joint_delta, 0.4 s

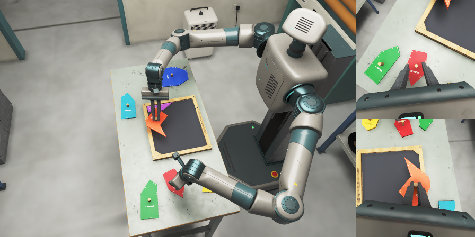R joints 79 23 -70 87 -96 83 -15, 686 -15 92, 9 36 -93, 97 -25 0, 13. L joints 81 58 -81 99 -90 71 -13, 660 312 55, 22 -29 -93, -80 -60 0, 44. Torso joints 630. Base. Camera 758 757 1231, -13 -54 -83, -97 22 1

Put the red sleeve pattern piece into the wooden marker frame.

R512421497401554527287487 B500500500
